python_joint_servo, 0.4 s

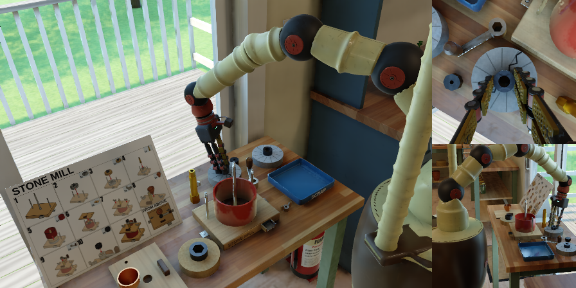R joints -43 48 23 59 -4 66 -10, 530 439 77, -17 -23 -96, -81 58 0, 34. Torso joints 262. Camera -508 666 892, 81 -16 -56, -23 -97 -5
arm.servo_j([-0.744, 0.831, 0.397, 1.034, -0.063, 1.157, -0.174])
arm.gripper.move(0.034)
torso.move(0.262)

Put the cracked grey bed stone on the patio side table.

arm.servo_j([-0.743, 0.852, 0.403, 1.025, -0.062, 1.136, -0.170])
arm.gripper.move(0.023)
